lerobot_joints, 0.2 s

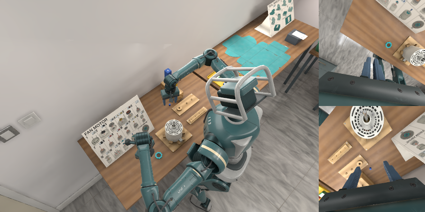R joints 96 29 -96 102 -86 86 -68, 441 -81 1000, 1 0 -100, 64 77 1, 66. L joints 119 82 -101 128 -76 101 -127, 321 331 1079, 0 0 -100, 10 -99 0, 9. Torso joints 422. Base. Camera -11 625 2147, 35 -46 -82, -83 -56 -4
{"right_j1.pos": 96.3, "right_j2.pos": 28.8, "right_j3.pos": -95.8, "right_j4.pos": 101.8, "right_j5.pos": -85.7, "right_j6.pos": 85.8, "right_j7.pos": -67.5, "right_grip.pos": 60, "left_j1.pos": 118.8, "left_j2.pos": 82.0, "left_j3.pos": -101.2, "left_j4.pos": 128.0, "left_j5.pos": -75.9, "left_j6.pos": 101.1, "left_j7.pos": -127.2, "left_grip.pos": 8, "t1.pos": 422.2, "forward.pos": 0.0, "left.pos": 0.0, "turn_left.pos": 0.0}

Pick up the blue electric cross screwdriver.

{"right_j1.pos": 99.0, "right_j2.pos": 33.7, "right_j3.pos": -96.0, "right_j4.pos": 95.7, "right_j5.pos": -82.8, "right_j6.pos": 88.1, "right_j7.pos": -62.8, "right_grip.pos": 62, "left_j1.pos": 118.8, "left_j2.pos": 82.1, "left_j3.pos": -101.2, "left_j4.pos": 128.0, "left_j5.pos": -75.9, "left_j6.pos": 101.1, "left_j7.pos": -127.2, "left_grip.pos": 8, "t1.pos": 422.5, "forward.pos": -0.1, "left.pos": 0.0, "turn_left.pos": 0.0}
